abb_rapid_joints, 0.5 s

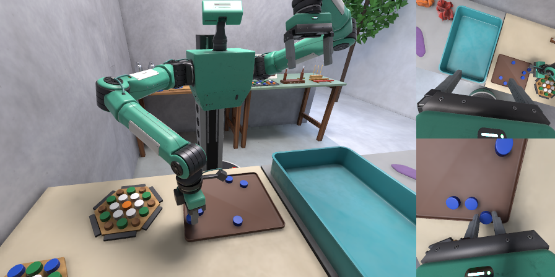R joints 93 42 -109 77 -84 74 -62, 691 -322 818, -1 0 -100, 100 9 -1, 29. L joints 117 22 -81 87 93 -102 63, 621 59 1230, 39 1 -92, -4 -100 -3, 110. Torso joints 558. Base. Camera 1081 -391 1313, -83 26 -50, 30 95 -1
T_ROB_R: MoveAbsJ [93.1,41.8,-108.9,76.8,-83.5,74.3,-61.6], vmax, fine, tool0;
T_ROB_R: g_MoveTo 29.3;
T_ROB_L: MoveAbsJ [116.9,21.7,-80.6,86.6,92.8,-101.6,63.0], vmax, fine, tool0;
T_ROB_L: g_MoveTo 110.0;
Set_torso [558.4];
Set_base [0.0,0.0,0.0];

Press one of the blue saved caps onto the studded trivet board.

T_ROB_R: MoveAbsJ [97.0,54.2,-109.3,88.6,-85.3,76.4,-54.0], vmax, fine, tool0;
T_ROB_R: g_MoveTo 0.0;
Set_base [-0.1,-0.1,0.0];
